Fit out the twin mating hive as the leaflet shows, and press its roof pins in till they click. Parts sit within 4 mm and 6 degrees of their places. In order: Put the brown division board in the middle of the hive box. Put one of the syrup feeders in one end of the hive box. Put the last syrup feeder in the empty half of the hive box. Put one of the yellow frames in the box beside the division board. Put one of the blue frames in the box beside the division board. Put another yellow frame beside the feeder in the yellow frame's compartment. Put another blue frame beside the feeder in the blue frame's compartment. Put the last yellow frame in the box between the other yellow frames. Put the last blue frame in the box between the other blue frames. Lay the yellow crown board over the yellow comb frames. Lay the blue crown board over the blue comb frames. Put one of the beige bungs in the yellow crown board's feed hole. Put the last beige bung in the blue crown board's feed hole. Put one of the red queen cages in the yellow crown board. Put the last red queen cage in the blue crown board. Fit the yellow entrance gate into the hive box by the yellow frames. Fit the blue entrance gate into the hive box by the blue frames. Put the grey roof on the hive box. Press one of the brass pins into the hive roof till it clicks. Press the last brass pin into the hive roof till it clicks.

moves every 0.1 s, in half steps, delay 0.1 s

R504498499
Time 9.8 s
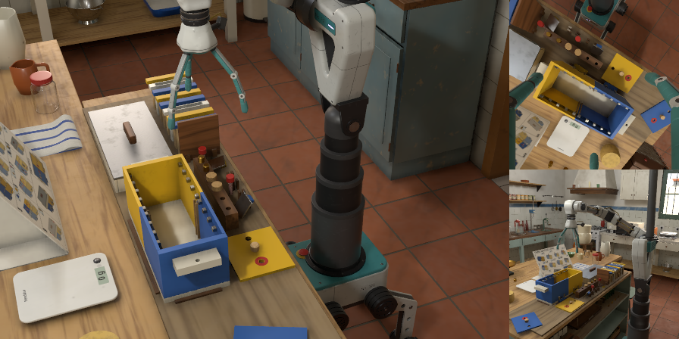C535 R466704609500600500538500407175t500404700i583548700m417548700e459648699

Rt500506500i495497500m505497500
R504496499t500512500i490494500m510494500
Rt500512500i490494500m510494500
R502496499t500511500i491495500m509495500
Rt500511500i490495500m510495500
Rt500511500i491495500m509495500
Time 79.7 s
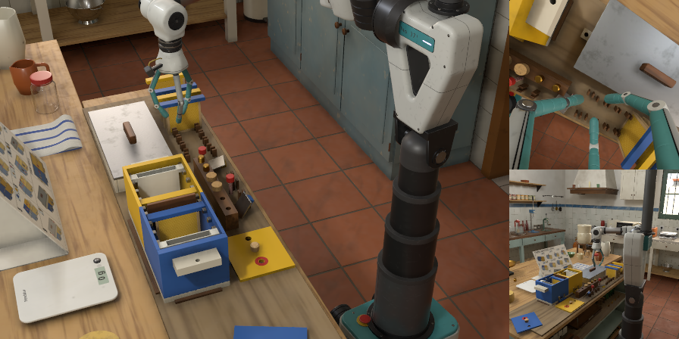C535 R440757694498600503463496593038t500474700i522513700m478512700e509675749

R490522666497500500500
R490522666497500500500
R490524661497500500500
R491524653497500500500
R493524639
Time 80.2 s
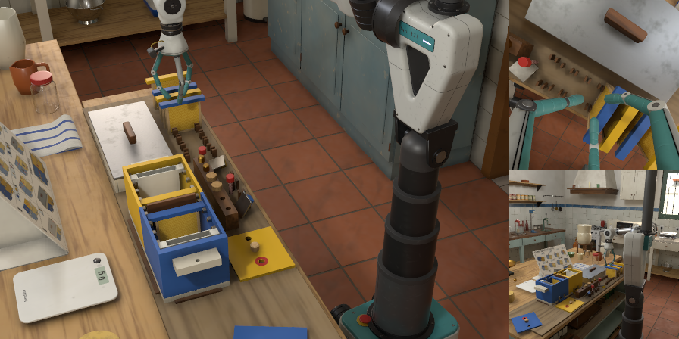C535 R437762729499600500463500593038t500474700i522513700m478512700e521670757

R494518608
R497510572500500500500
R501504537
hold
hold
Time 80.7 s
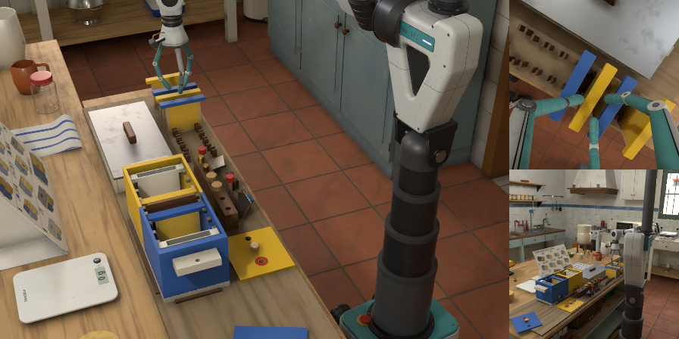C535 R436765745500600500463500593038t500474700i522513700m478512700e523670758

hold
hold
R500510497
R499522496501502502500
R501532494
R501530494
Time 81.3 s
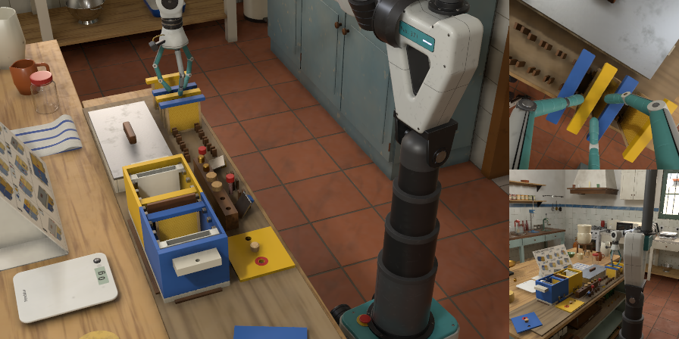C535 R436768745499600500464500593038t500474700i522513700m478512700e522670757

R503520498
hold
hold
hold
R503496498
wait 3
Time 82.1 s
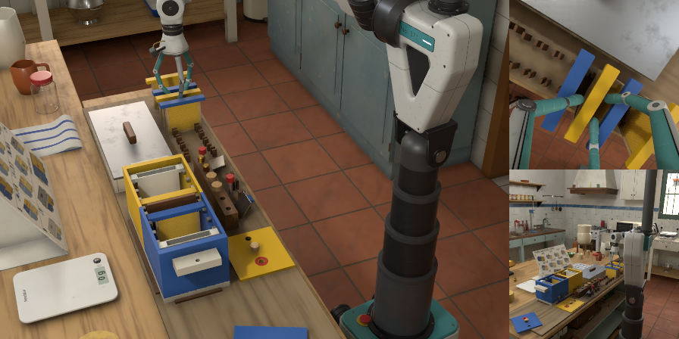C535 R436771744499600500464499593038t500474700i522513700m478512700e521671757

R502496496
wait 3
Rt500505500i495497500m505497500
hold
Rt500505500i495497500m505497500
Rt500505499i495497499m505497499
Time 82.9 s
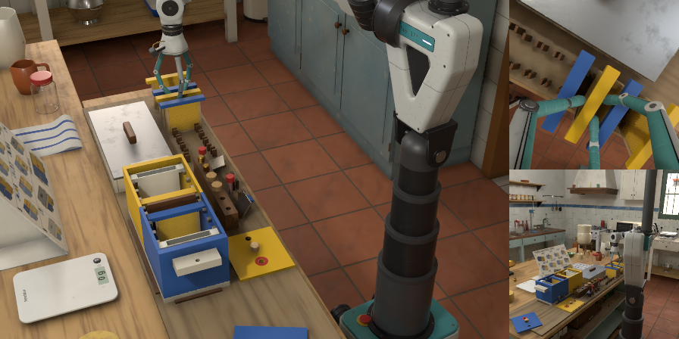C535 R435771744499600500464499593030t500478700i518511700m482511700e521671757

Rt500506499i493496498m506496499
Rt500507499i493495498m506495499
Ri495494498m504495498
Rt500508498i498494498m502494498
Ri500493498m500494498
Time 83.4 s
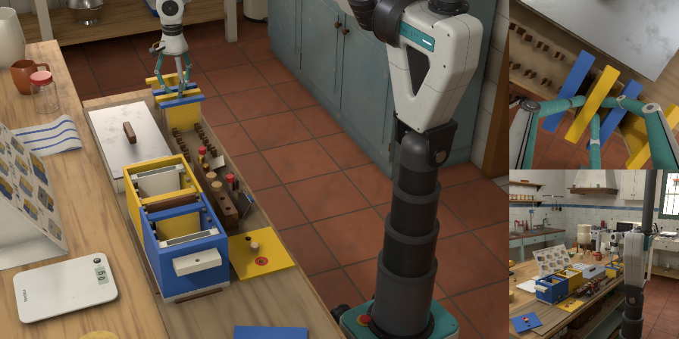C535 R435771744499600500464499593024t500479700i514509699m486509699e521671757

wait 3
R504482499
R504464499
R504430499
R503404498e512496509
R503392498e512498509
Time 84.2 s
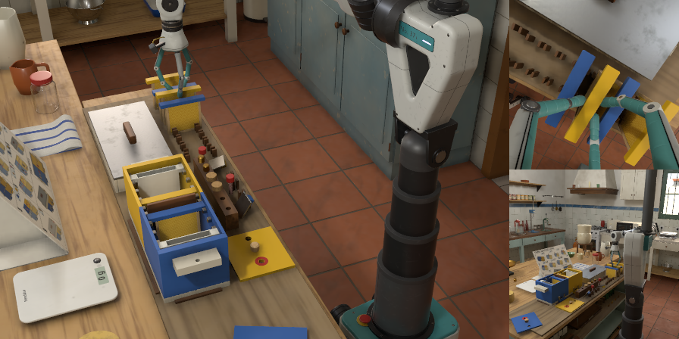C535 R436765744499600500464499593024t500478700i514509699m486509699e523669758

R502396496
R499402488
R494404472
R485404441
R478406409
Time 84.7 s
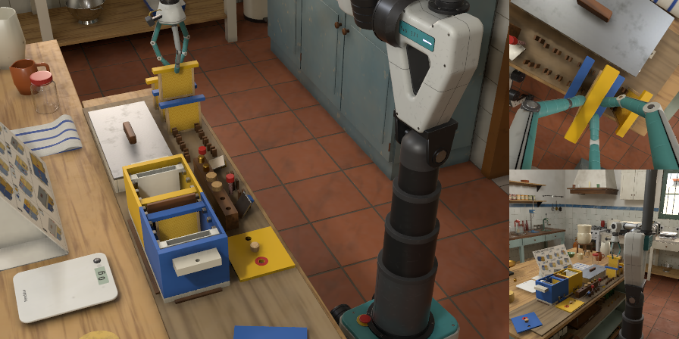C535 R435743742499600500464499593024t500478700i514509699m486509699e523669758

R472420378
R471436359
R472454348
R477468344
R482478341
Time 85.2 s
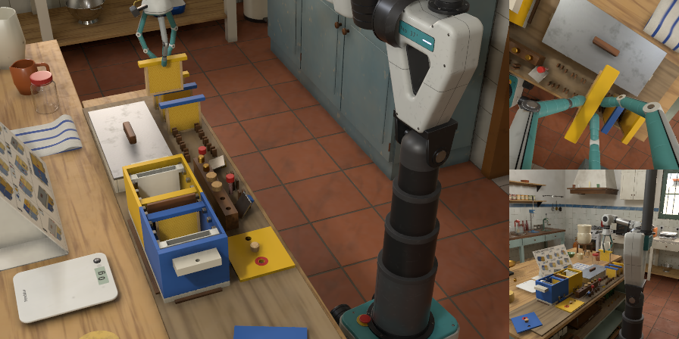C535 R428729715499600500464499593024t500478700i514509699m486509699e508672748

R487486341
R493490339e429508431
R500494339e435508428
R506494340e437506424
R513496339e438506419
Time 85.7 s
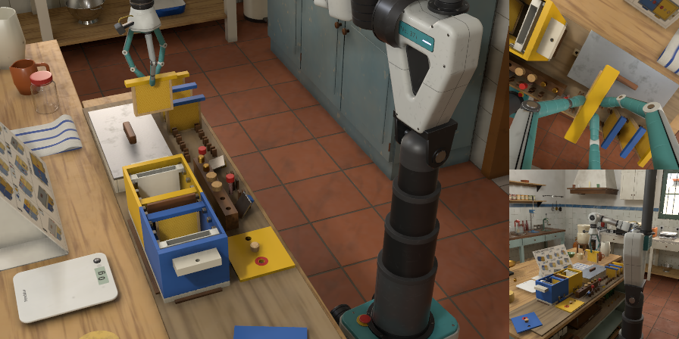C535 R425727681499600501464499593024t500478700i514509699m486509699e493674733

R519496340
R524498341
R530504341
R535508345
R538514355
